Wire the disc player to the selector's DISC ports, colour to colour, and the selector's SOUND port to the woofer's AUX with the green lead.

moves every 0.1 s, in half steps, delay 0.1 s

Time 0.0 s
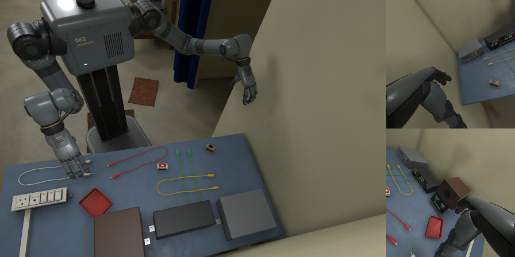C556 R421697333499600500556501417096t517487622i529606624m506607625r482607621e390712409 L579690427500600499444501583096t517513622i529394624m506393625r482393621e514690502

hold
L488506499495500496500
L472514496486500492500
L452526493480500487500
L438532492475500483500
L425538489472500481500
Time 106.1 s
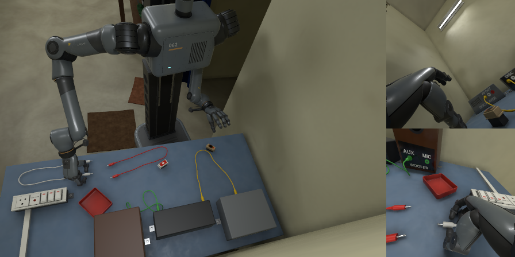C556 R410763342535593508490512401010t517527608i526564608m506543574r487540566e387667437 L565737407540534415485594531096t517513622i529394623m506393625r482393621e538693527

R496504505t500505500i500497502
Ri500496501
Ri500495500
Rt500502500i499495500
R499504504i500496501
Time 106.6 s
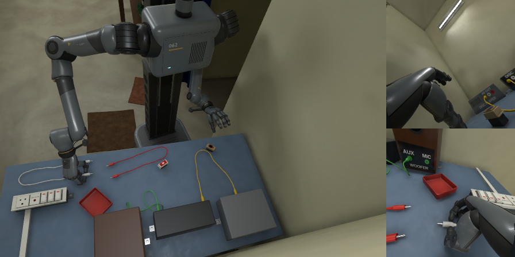C556 R410763342535593508490513401003t517532608i525560608m506543574r487540566e387666436 L565737406540534415485594531096t517513622i529394623m506393625r482393621e538693527

R499498504t500496500i500496501
R498490503t500498500i500501500
R499480502t501505498i500496497m500500499r500500499
R501472498t501513495i499490494m500500497r500500497
R500468500t502516493i499487492
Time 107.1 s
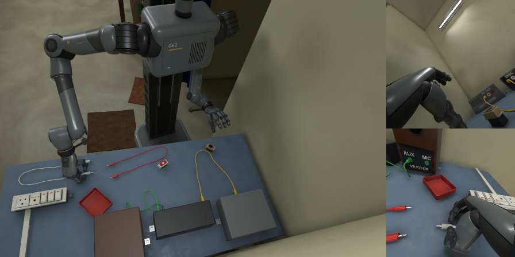C556 R410760343535593509490513401000t518533607i525556607m506544574r487540566e386664437 L565737406540534415485594531096t517513622i529394623m506393625r482393621e538693527

R500466500t499501501i500499502m500500502r500500501
R502480501t500500503i500500504m500500503
hold
R500500500t500503501i500499501
Rt500502500
R496498499t501503499i500497498
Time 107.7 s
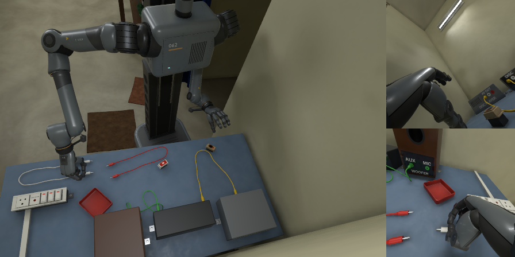C556 R410755343535593509490513401000t517539608i524551609m506544575r487540566e385661439 L565737406540534415485594531096t517513622i529394623m506393625r482393621e538693527

R485498496t500499499i500501499
R473498492t500492501i501509500
R467498490t500488500i501514500
R466498488t500489501i501513500
R470498489t500494499
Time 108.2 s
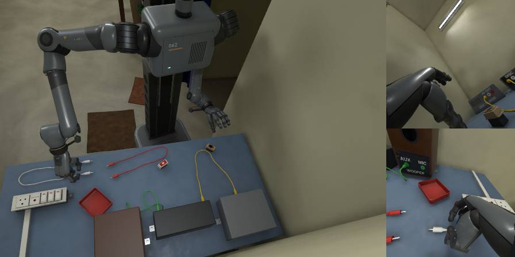C556 R404755341535593509490513401005t517531608i525561609m506544575r487540566e384657436 L565737406540534415485594531096t517513622i529394623m506393625r482393621e538693527

R475498493
R482498496e497486488
R490498497e499492489
R494500498
hold
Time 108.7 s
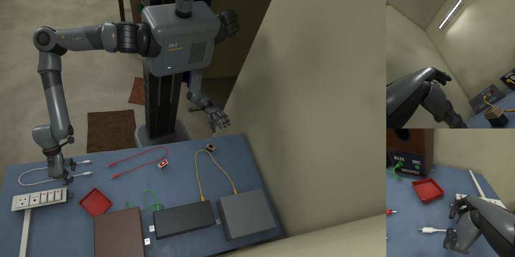C556 R399754339535593509490513401011t517527607i526566609m506544575r487540566e383654432 L565737406540534415485594531096t517513622i529394623m506393625r482393621e538693527

hold
hold
R512502504
R524506509500498500500
R533512513
R540516514
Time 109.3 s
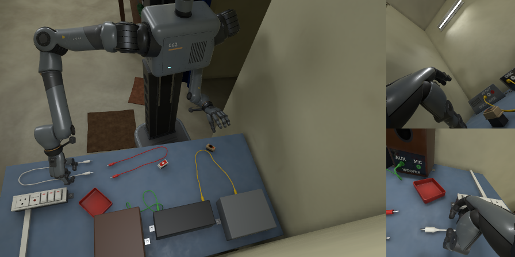C556 R401755340535593509490513401011t517527607i526566609m506544575r487540566e383655432 L565737406540534415485594531096t517513622i529394623m506393625r482393621e538693527

R537522514
R530526511
R518528506
R509526502
R504520501
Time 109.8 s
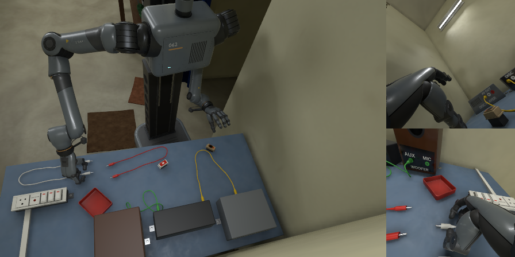C556 R409761343535593509490513401011t517527607i526566609m506544575r487540566e386663436 L565737406540534415485594531096t517513622i529394623m506393625r482393621e538693527

R502512501
R500508503i500500501
hold
hold
Rt500502501i500499502
R499506504t500504500i500497501
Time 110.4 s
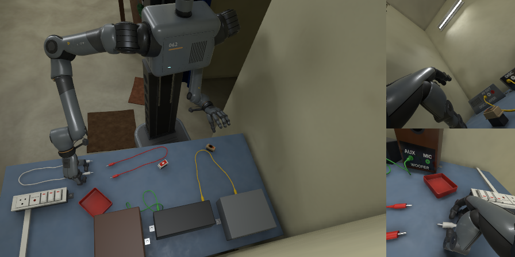C556 R410763343535593508490512401010t517527607i526565608m506544575r487540566e386665436 L565737407540534415485594531096t517513622i529394623m506393625r482393621e538693527

Rt500504500i500497501
R499506504t500503500i500496501
Rt500502500i500496501
Rt500502500i500496501
Rt500497500i500496501
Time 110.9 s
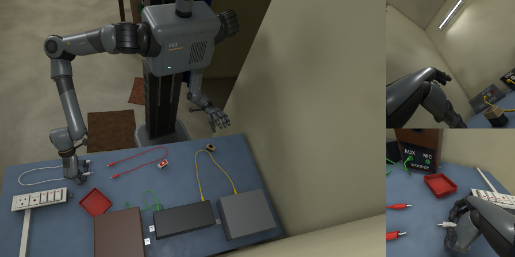C556 R410763343535593508491512401004t517531608i525561608m506544575r487540566e386665436 L565737406540534415485594531096t517513622i529394623m506393625r482393621e538693527

Ri500496501
Ri500496501
Ri500496500
Ri500496500
Ri500500501
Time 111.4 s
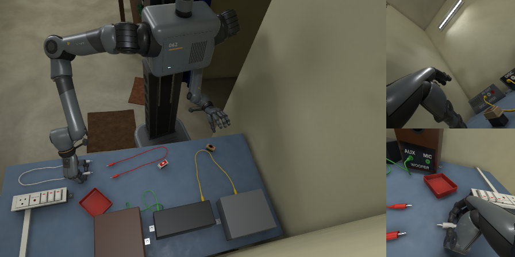C556 R410763343535593509491513401004t517529607i525554608m506544575r487540566e386665436 L565737406540534415485594531096t517513622i529394623m506393625r482393621e538693527

Rt501506498i500497498m500500498r500500499
Rt501512496i499492495m500500497r500500497
Rt502516493i499488492
Rt502514494m500500497r500500497
Rt502515494i499487492m500500497r500500497
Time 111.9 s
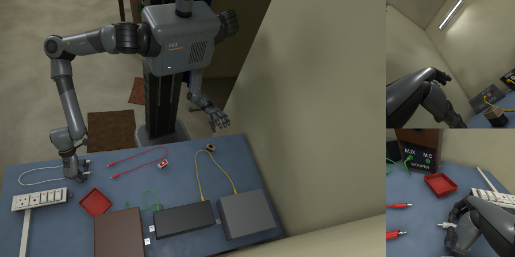C556 R410764343535593509491513401000t517532606i524553608m506544572r487540564e386665436 L565737407540534415485594531096t517513622i529394623m506393625r482393621e538693527

Rm500500497
Rm500500497r500500497
Rm500500497r500500497
hold
R499498502m500500497r500501498
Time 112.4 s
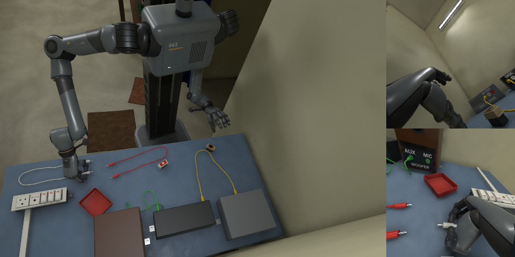C556 R410763343535593509490513401000t517532607i524553608m506544567r487540559e386665436 L565737407540534415485594531096t517513622i529394623m506393625r482393621e538693527

R499490502
R500480500t503512495i499488492m500500497r500501499
R500472500t503507497i499492495m500501498r500501498
R500466500t503505498i500494496
R500466500m500501499r500501499
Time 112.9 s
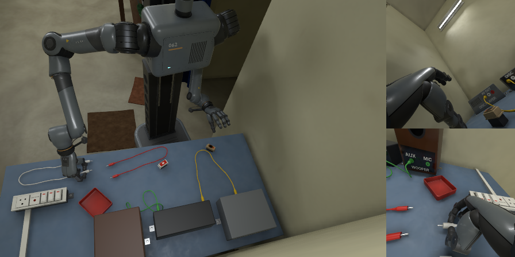C556 R410759343535593509490513401000t516532607i524553608m506544564r487542557e386662437 L565737406540534415485594531096t517513622i529394623m506393625r482393621e538693527

R500478500r500501500
hold
hold
hold
R486476489497500495500
R469448478494502488500
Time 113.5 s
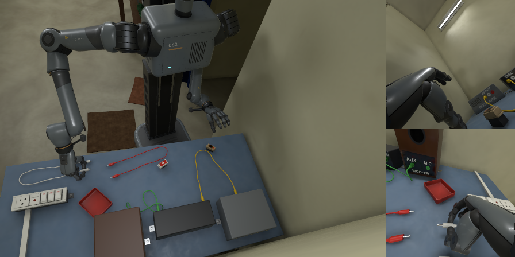C556 R410755343535593509490513401001t517531607i524553608m506545563r486543556e385659438 L565737406540534415485594531096t517513622i529394623m506393625r482393621e538693527

R462426468492504484500e491460498
R464416462491504483500e505520532
R466408463490506480500e514552544
R469404465490508477500e515548532
R478402467490512477500t502507498i499493496e514540521
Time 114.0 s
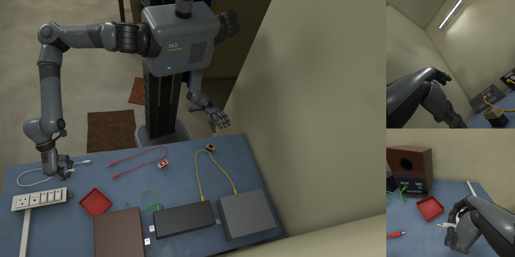C556 R401736335548588501488507401001t517531607i524553608m506545563r486543556e384656441 L565737406540534415485594531096t517513622i529394623m506393625r482393621e538693527

R489402469492514478500t502506498e512530517
R501400473492518478500e512528517
R512400479490520480500e514528521
R522400482492524481500e517532521
R531402483492526481500e515526520
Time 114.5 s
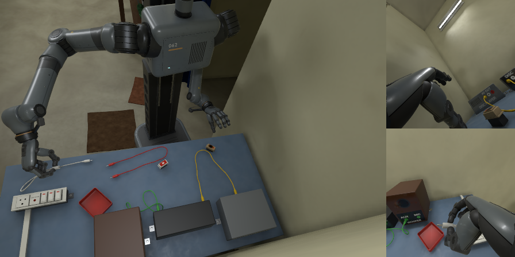C556 R400709326564576485475502403001t517531607i524553609m506545563r486543556e388665446 L565737406540534415485594531096t517513622i529394623m506393625r482393621e538693527

R538404484492528481500t502507497e518530516
R546406483492528481500t502509496i499492494e514526511
R554410484492530481500t502511496i499490494e511520506
R561416484494532482500t502512495i499489492e508520496
R572426483495532483500t503513494i499488491e510530480
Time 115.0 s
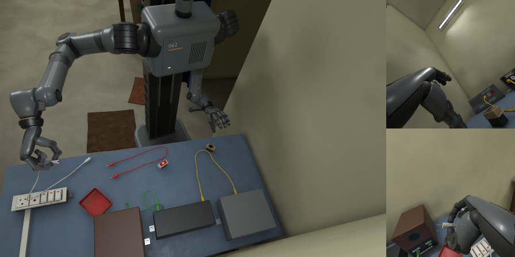C556 R411683321568563463451502413001t517532607i524552608m506545563r486543556e391672450 L565737406540534415485594531096t517513622i529394623m506393625r482393621e538693527

R582434480496530482500t504514493i499486490
R590450476499526482500
R595468476502522481500
R601484475506516482500
R603494476511508483500
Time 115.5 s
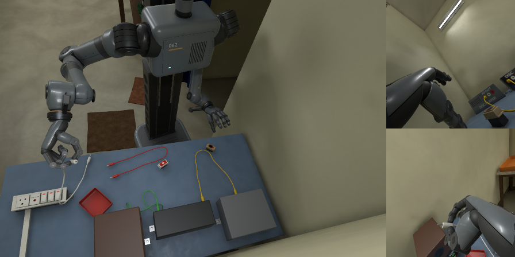C556 R433667315565552444431510428000t517532607i524552608m506545563r486543556e394681438 L565737406540534415485594531096t517513622i529394623m506393625r482393621e538693527

R604504478514502483500t503513495i499488492e503498416
R603510482518498481500t503511496i499489493e506494418
R604514485518494481500t503509497i499491494e511494422
R603516489519492482500t503510495i499489492
R602520494520492485500t503509496i499491493
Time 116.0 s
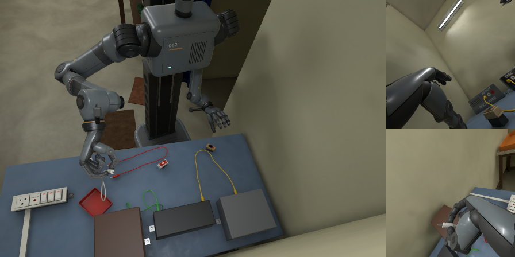C556 R461668310572547449433531433000t517532607i524553609m506545563r486543556e396681416 L565737406540534415485594531096t517513622i529394623m506393625r482393621e538693527

R601524501520492485500t503511495i499489492
R603526512518494486500t503512495i499488492e527502440
R601526521519496489500t503514494i499487490e532502444
R596528530521498493500i499486490e538506446
R594530536521498496500e542508447
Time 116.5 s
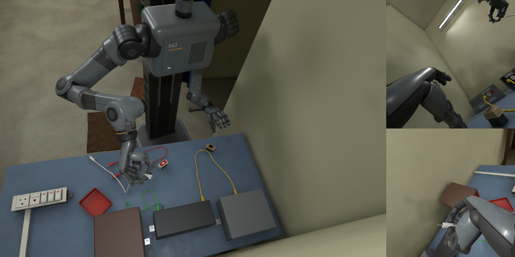C556 R489674312581545461441550437000t517532607i524552609m506545563r486543556e403682399 L565737406540534415485594531096t517513622i529394623m506393625r482393621e538693527

R592532542521500499500t504512495i499488491e552514447
R589534545524500501500t504513494i499487490e574536454
R587538548526502503500i499488491e583538459
R587542548526504505500t503508497i499491494
R581548549528506507500t503506498i500493495
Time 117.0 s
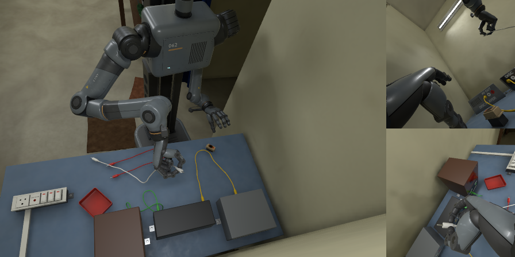C556 R513684323581551471441563449000t517532607i524552609m506545563r486543556e420688386 L565737406540534415485594531096t517513622i529394623m506393625r482393621e538693527

R575556547529508508500
R563570542528512509500
R551582535529516512500
R536592526529520512500e550518504
R525598517524522511500e542522515
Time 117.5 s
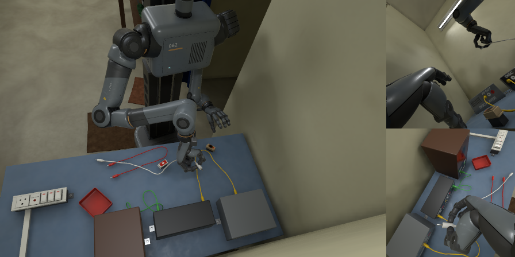C556 R532701335573564478432568473001t518531608i524553609m506545563r486543556e440694380 L565737406540534415485594531096t517513622i529394623m506393625r482393621e538693527

R514604508521520512500t502507497e542534531
R508604506521520512500e543540542
R503604502520520510500t501506498e542534543
R503602500518520509500t502508497i500492494e538528540
R500596497517518508500t502510496i499490493e534520532
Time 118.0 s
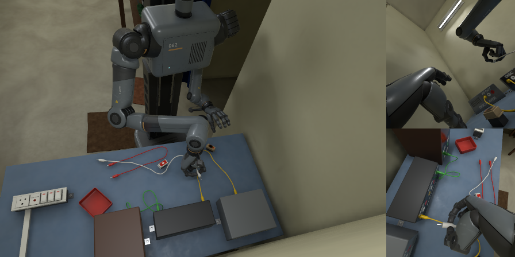C556 R535729338561576479422563501001t518531608i524553609m506545563r486543556e451702388 L565737406540534415485594531096t517513622i529394623m506393625r482393621e538693527

R497584498514514508500t502511495i499489492e529514525
R497568498511512506500t502513495i499488492e524510519
R497552498508510503500t503514494i499487490e520508513
R501528496t503515494i499486490e515504510
R502508494t503510496i499489493e512502507
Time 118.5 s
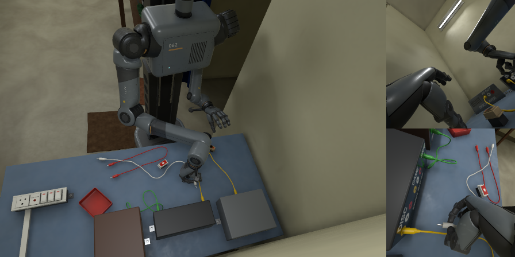C556 R535751337554582482420557519000t517532607i524553609m506545563r486543556e459706394 L565737406540534415485594531096t517513622i529394623m506393625r482393621e538693527

R499500494t502506498i499493495e508500503
R498498496
R501498498
hold
hold
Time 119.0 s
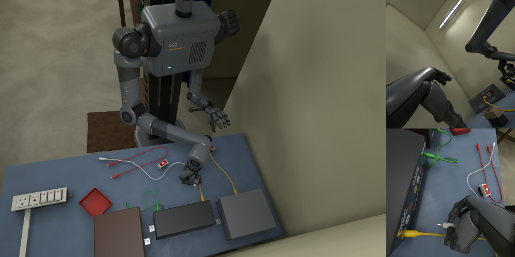C556 R535752336554582482420557519001t517532608i524553609m506545563r486543557e461706395 L565737406540534415485594531096t517513622i529394623m506393625r482393621e538693527

R500500500
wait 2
R499500489
R499502476499498502500
R500502467497496500500
R501502463496494499500
